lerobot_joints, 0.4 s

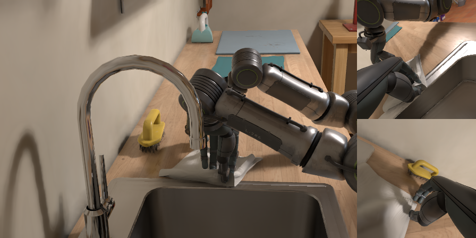R joints 42 -7 81 -27 -93 31, 766 -141 19, -2 -6 -100, 91 -42 0, 30, tips 19 32 148, 25 79 149, 5 81 149, -15 76 145, -33 78 130. L joints 52 2 64 45 -106 -72, 705 52 30, 1 4 -100, 18 98 4, 3, tips 17 -47 146, 25 -68 149, 5 -69 148, -15 -64 145, -33 -66 130. Torso joints 789. Camera 653 1013 527, 15 -92 -35, -99 -14 -4
{"right_j1.pos": 42.4, "right_j2.pos": -6.9, "right_j3.pos": 81.4, "right_j4.pos": -26.5, "right_j5.pos": -92.6, "right_j6.pos": 31.4, "right_grip.pos": 27, "right_thumb_x.pos": 18.9, "right_thumb_y.pos": 32.1, "right_thumb_z.pos": 147.8, "right_index_x.pos": 25.0, "right_index_y.pos": 79.4, "right_index_z.pos": 149.0, "right_middle_x.pos": 5.3, "right_middle_y.pos": 81.1, "right_middle_z.pos": 148.5, "right_ring_x.pos": -15.0, "right_ring_y.pos": 75.6, "right_ring_z.pos": 144.8, "right_little_x.pos": -33.0, "right_little_y.pos": 78.3, "right_little_z.pos": 130.1, "left_j1.pos": 52.1, "left_j2.pos": 2.4, "left_j3.pos": 64.0, "left_j4.pos": 44.7, "left_j5.pos": -106.1, "left_j6.pos": -72.5, "left_grip.pos": 3, "left_thumb_x.pos": 17.5, "left_thumb_y.pos": -47.2, "left_thumb_z.pos": 146.2, "left_index_x.pos": 24.9, "left_index_y.pos": -67.5, "left_index_z.pos": 148.5, "left_middle_x.pos": 4.8, "left_middle_y.pos": -68.6, "left_middle_z.pos": 148.2, "left_ring_x.pos": -14.9, "left_ring_y.pos": -63.9, "left_ring_z.pos": 145.0, "left_little_x.pos": -32.9, "left_little_y.pos": -66.2, "left_little_z.pos": 129.9, "t1.pos": 788.6}

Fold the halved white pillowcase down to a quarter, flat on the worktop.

{"right_j1.pos": 41.9, "right_j2.pos": -3.1, "right_j3.pos": 81.6, "right_j4.pos": -22.9, "right_j5.pos": -91.9, "right_j6.pos": 30.6, "right_grip.pos": 27, "right_thumb_x.pos": 18.4, "right_thumb_y.pos": 31.7, "right_thumb_z.pos": 147.8, "right_index_x.pos": 25.0, "right_index_y.pos": 79.7, "right_index_z.pos": 149.1, "right_middle_x.pos": 5.2, "right_middle_y.pos": 81.5, "right_middle_z.pos": 148.5, "right_ring_x.pos": -15.0, "right_ring_y.pos": 76.0, "right_ring_z.pos": 144.8, "right_little_x.pos": -33.0, "right_little_y.pos": 77.3, "right_little_z.pos": 130.1, "left_j1.pos": 54.6, "left_j2.pos": 0.0, "left_j3.pos": 59.6, "left_j4.pos": 42.8, "left_j5.pos": -103.3, "left_j6.pos": -72.6, "left_grip.pos": 0, "left_thumb_x.pos": 19.2, "left_thumb_y.pos": -52.4, "left_thumb_z.pos": 144.3, "left_index_x.pos": 24.6, "left_index_y.pos": -62.6, "left_index_z.pos": 146.9, "left_middle_x.pos": 4.9, "left_middle_y.pos": -67.1, "left_middle_z.pos": 147.5, "left_ring_x.pos": -14.9, "left_ring_y.pos": -63.7, "left_ring_z.pos": 145.0, "left_little_x.pos": -32.8, "left_little_y.pos": -66.1, "left_little_z.pos": 129.9, "t1.pos": 788.4}
